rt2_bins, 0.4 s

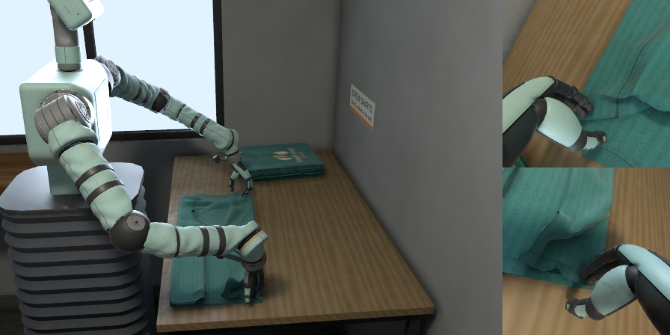R 457 -291 22, -15 -27 -95, 47 83 -31, 31, tips 13 17 104, 18 61 105, 3 61 105. L 467 334 36, -26 9 -96, -90 33 28, 30, tips 13 -18 105, 18 -61 105, 3 -61 105. Base. Camera 352 -1413 856, 9 92 -38, 100 -10 0

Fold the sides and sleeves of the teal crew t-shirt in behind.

0 128 128 128 128 128 128 157 128 128 128 128 128 128 129 128 128 128 127 117 128 128 128 159 128 128 128 128 128 128 128 128 128 128 128 128
